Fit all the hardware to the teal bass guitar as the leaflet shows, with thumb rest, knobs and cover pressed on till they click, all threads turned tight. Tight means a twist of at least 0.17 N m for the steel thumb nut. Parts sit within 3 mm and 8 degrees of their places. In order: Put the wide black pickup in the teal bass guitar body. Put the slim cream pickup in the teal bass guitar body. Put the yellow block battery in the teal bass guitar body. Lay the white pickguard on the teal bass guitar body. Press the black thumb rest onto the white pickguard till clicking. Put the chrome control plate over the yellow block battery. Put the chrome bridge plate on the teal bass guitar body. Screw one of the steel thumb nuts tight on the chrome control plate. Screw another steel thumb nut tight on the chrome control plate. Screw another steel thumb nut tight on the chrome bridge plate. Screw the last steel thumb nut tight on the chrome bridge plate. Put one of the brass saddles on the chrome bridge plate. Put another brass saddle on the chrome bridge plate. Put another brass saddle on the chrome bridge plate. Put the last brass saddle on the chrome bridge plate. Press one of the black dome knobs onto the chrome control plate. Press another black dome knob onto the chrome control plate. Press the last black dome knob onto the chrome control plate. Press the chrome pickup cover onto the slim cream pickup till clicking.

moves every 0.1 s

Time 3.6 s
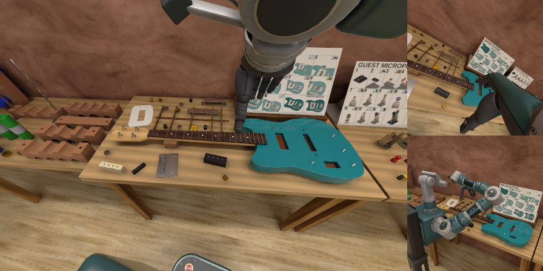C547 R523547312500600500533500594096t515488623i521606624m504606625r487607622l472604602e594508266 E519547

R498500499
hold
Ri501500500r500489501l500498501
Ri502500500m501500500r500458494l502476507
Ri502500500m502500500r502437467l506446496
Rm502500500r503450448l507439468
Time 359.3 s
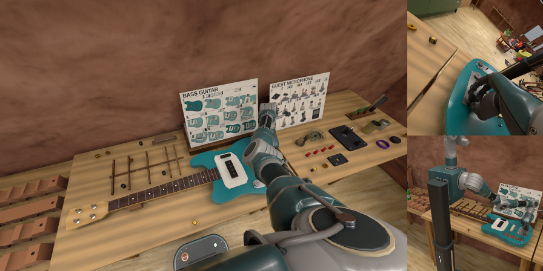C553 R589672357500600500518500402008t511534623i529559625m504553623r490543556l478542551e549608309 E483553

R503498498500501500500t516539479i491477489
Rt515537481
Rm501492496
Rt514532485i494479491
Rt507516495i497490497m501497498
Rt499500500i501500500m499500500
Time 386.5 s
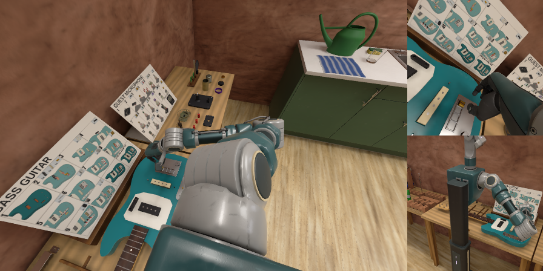C553 R449656331499600501404499526011t515528624i515565626m507544574r490540566l479540559e555598326 E426553

B503518522
B505528534
B507537545
B508545554
B509551562
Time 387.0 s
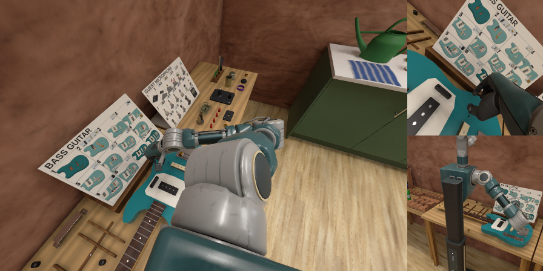C553 R449656330499600501404499526011t515528624i515565626m507544574r490540566l479540559e559599327 E426553

B509556569
B509560574
R501500499 B509563578
B509564579
B509564579
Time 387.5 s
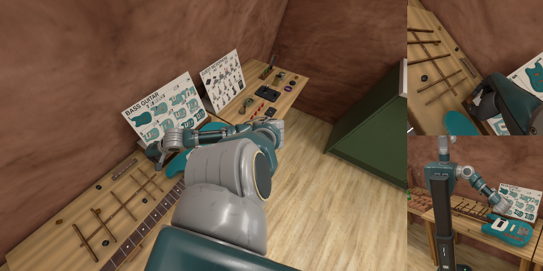C553 R450656331499600501404499526011t515528624i515565626m507544574r490540566l479540559e561598328 E426553

B509563577
B509559573
B509555567
B508549560
B507542552
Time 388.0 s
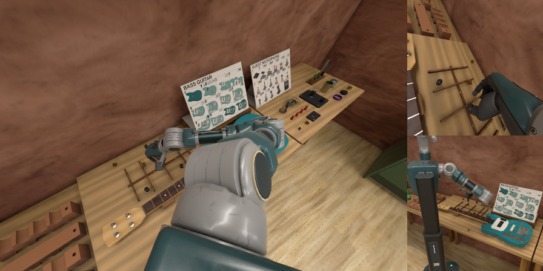C553 R450657331499600501404499526011t515528624i515565626m507544574r490540566l479540559e559598328 E426553

B506533543
B505525532
B503516520
B502507508
hold
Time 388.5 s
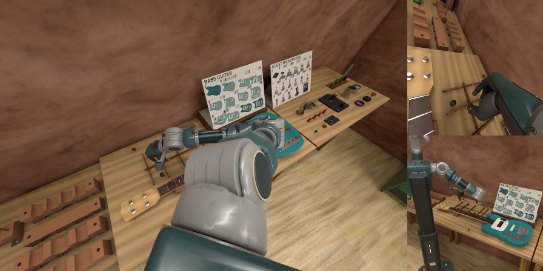C553 R450657332499600501404499527011t515528624i515565626m507544574r490540566l479540559e556598327 E426553

hold
hold
hold
hold
hold
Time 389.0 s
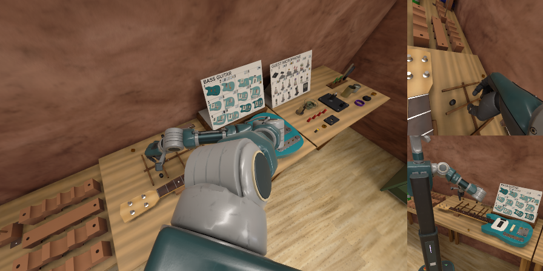C553 R450656331499600501404499526011t515528624i515565626m507544574r490540566l479540559e555598326 E426553

hold
hold
R492500504500505500500
R484500509500511500500t500497500i500503500
R474502516500518500500t500496500
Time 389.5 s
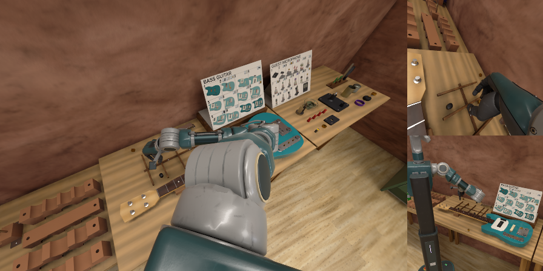C553 R445657334499600501407499537013t515527624i516567625m507544574r490540566l479540559e552602325 E426553

R467504521500523500500t500497500
R463506523500526499500
R462508524500527499500
R462510524501526500500
R463512524501526500500
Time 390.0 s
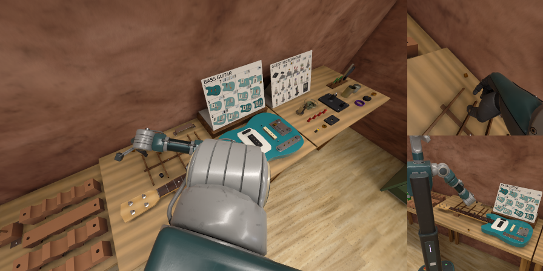C553 R426661348500600501435499576016t515525624i516568626m507544574r490540566l479540559e527621318 E426553

R464513524501526500500
R464515525500527500500
R464517525500527500500
R464519525501526500500e437495491
R467522524501525500500e438488493
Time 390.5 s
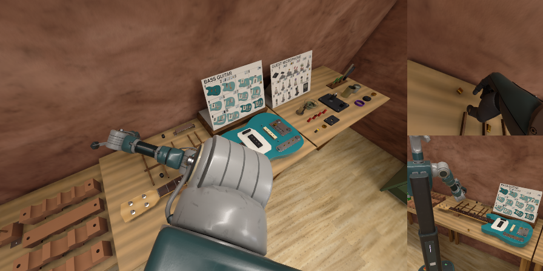C553 R407671362500600500479500598016t515525624i516568626m507544574r490540566l479540559e494625311 E426553

R471524522501522500500e441483494
R481523514501515500500e457485495
R492520507501508500500e475490498
R500512502
hold
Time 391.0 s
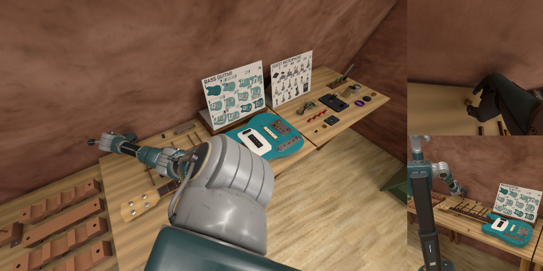C553 R400680368501600501499499600016t515525624i516568626m507544574r490540566l479540559e476619309 E426553

hold
hold
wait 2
R501499500
hold
hold
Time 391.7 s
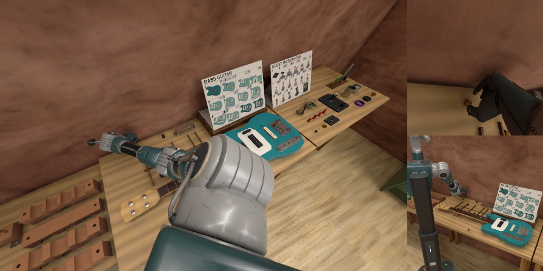C553 R400680369501600501499499600016t515525624i516568626m507544574r490540566l479540559e476619309 E426553

hold
R503506498
R505514498t500503500i500497500
R504515498t500505500i500495500
R502510498t500505500i500495500
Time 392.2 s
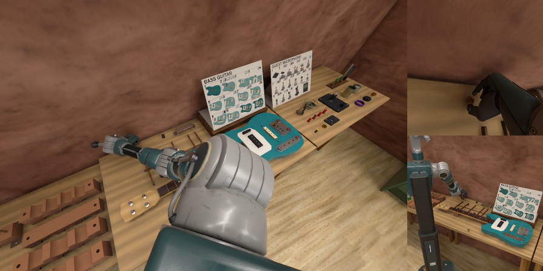C553 R401685368501600501499499600011t515528624i516565626m507544574r490540566l479540559e476620308 E426553

R501505498t500504500i500495500
Rt500504500i500494500
Ri500494500
Rt500504500i501495500
Rt500502500i501496499
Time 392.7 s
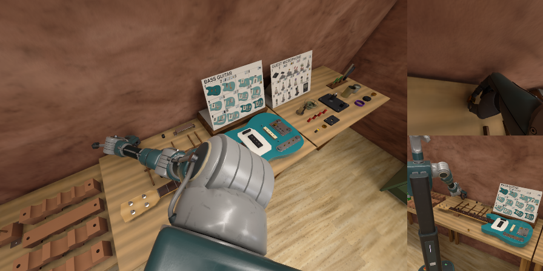C553 R401686368500600501499499600005t515532625i516559626m507544574r490540566l479540559e475620308 E426553

Rt501509497i502490496m500500498r500500498l500500499
R501498499t501515495i502485494m500500497r500500497l500500497
R500492499t501517494i502484494m500500497r500500497
R501484498t502518494i503484494m500500497r500500497l501500498
R504475496500498501500m500500497r500500497l501501498
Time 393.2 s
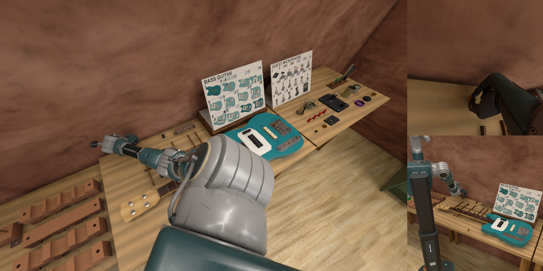C553 R401683368501600501499499600003t515533624i516557625m507544571r490540562l479540556e476620308 E426553

R510468494500495500500t502517495m500500497r500500497l501501498
R522463490500489500500i502483493m500500497r500500497l500500498
R534460486500483500500m500500497r500500497l500500498
R545465482500478500500
R550471479499476500500m500500497r500501498l500501498e572501516
